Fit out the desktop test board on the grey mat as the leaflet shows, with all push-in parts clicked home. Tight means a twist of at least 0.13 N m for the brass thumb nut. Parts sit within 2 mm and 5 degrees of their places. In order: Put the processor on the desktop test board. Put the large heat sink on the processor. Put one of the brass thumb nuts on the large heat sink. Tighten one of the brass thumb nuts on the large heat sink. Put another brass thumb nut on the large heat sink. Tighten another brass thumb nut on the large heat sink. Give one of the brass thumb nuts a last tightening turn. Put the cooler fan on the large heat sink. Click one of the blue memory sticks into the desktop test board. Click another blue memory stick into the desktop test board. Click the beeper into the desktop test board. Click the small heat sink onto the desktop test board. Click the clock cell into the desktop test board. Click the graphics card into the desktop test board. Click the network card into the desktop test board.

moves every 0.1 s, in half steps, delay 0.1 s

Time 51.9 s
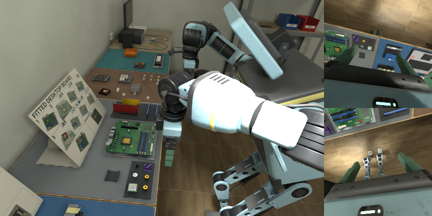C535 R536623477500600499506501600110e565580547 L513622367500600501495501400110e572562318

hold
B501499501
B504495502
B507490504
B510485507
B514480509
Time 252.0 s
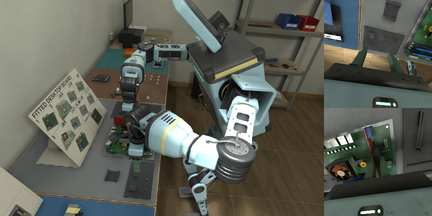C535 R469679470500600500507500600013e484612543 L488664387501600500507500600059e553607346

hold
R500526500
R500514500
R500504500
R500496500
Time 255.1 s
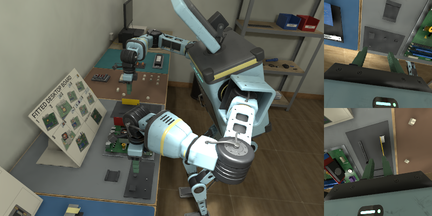C535 R464669523500600500507500600023e496608593 L487664386501600500507500600059e553607346

R498528506500500500500
R500510500
hold
hold
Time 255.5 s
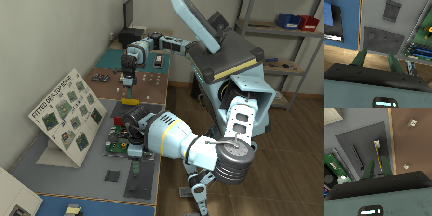C535 R464674525500600500507500600023e496610593 L487664386501600500507500600059e553607346

R498520499497500500500
R498540499
R500550500498500499500e500516500
R500544500
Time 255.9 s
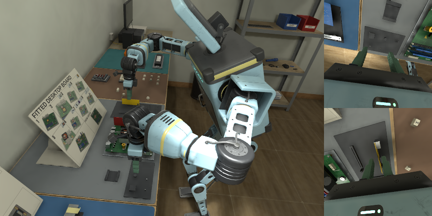C535 R463680525500600498507502600023e496613593 L487664386501600500507500600059e553607346

R500528500
R500514500
hold
hold
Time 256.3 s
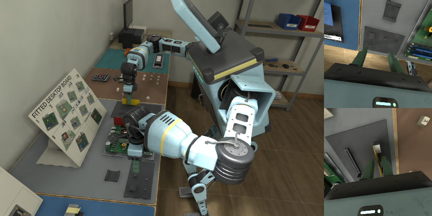C535 R463685525501600498507502600023e496615592 L487664386501600500507500600059e553607346

R500500500499500502477
hold
hold
R500498497
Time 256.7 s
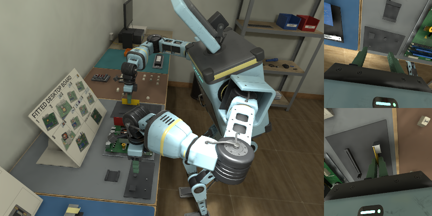C535 R463686525500600498507502600002e497615593 L487664386501600500507500600059e553607346

hold
hold
R500474497
R499446494
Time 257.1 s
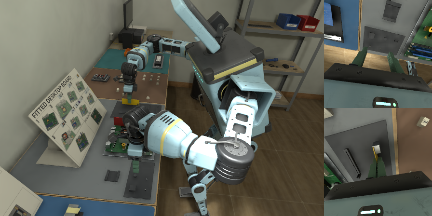C535 R463685525500600498506502600001e496614593 L487664386501600500507500600059e553607346

R499420482
R500414467
R498426440
R496446416501500498500e464466429
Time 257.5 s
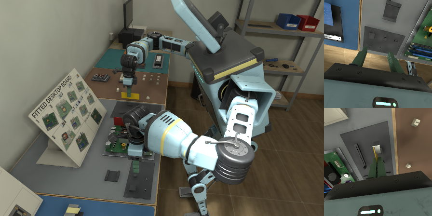C535 R463667518500600498507502600001e494607588 L487664386501600500507500600059e553607346

R496466401
R494482397
R496504396
R495520398500500500500
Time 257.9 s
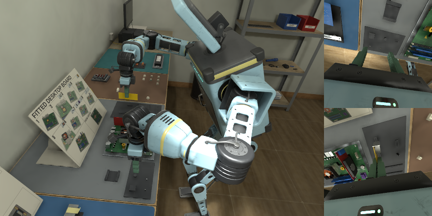C535 R462663495501600498507501600001e486604568 L487664386501600500507500600059e553607346

R495540408
R497556422
R499560452
R499552479
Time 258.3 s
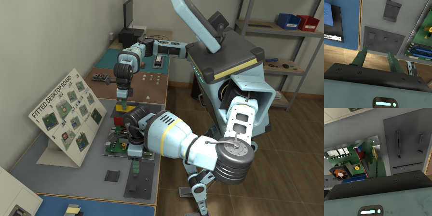C535 R462672479501600499507501600001e484610552 L487664386501600500507500600059e553607346

R498530496
R500512500500500500500
R500500500
hold
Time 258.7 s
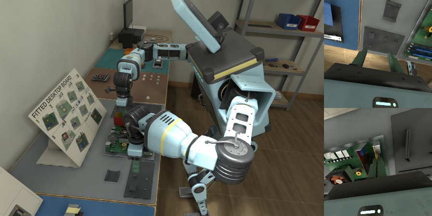C535 R461678478501600499507501600001e484613551 L487664386501600500507500600059e553607346

hold
R500504500502498501500
R502508501502494501500
R502508501502496501500
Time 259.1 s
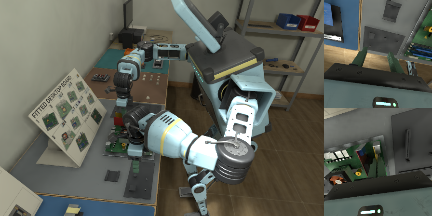C535 R462678478500600500505500600001e484613550 L487664386501600500507500600059e553607346

hold
R500500500
hold
R500500500
R500508500
R500514500
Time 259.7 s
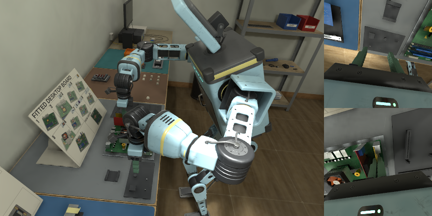C535 R462679478500600500505500600001e484613550 L487664386501600500507500600059e553607346

R500518500
R501520498
hold
hold
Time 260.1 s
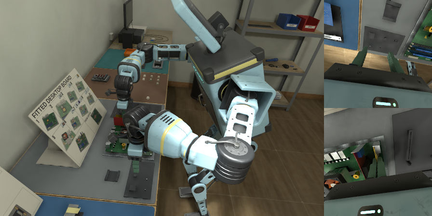C535 R462681478500600500505500600001e484614550 L487664386501600500507500600059e553607346

hold
R500518500
R500524500
R501532498
R501538498
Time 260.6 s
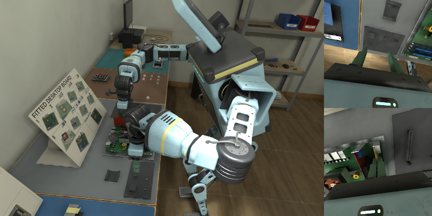C535 R462681478499600500505500600001e484614550 L488664387500600500507500600059e553607346

R501540498
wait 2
R501526498
R501514498
R501502498e499492502
